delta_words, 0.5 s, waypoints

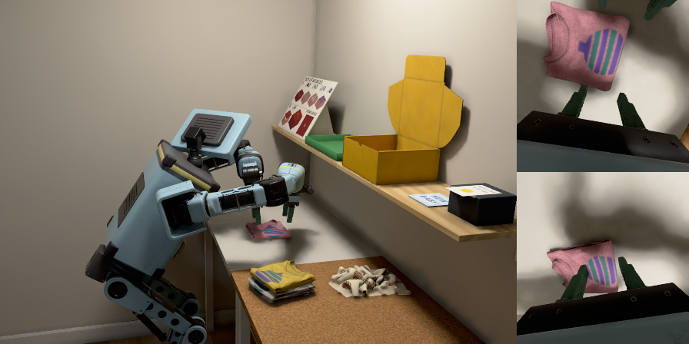R 135 735 2037, -11 99 8, 25 10 -96, 55. L 2 734 2006, 13 98 14, 24 11 -96, 55. Base. Camera 1636, 0 25 97, 100 -1 0

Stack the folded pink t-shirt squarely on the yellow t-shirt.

R left 2 down 78 near 3 tipaway 3 tipleft 3 L right 6 down 78 near 1 tipaway 4 B500500500
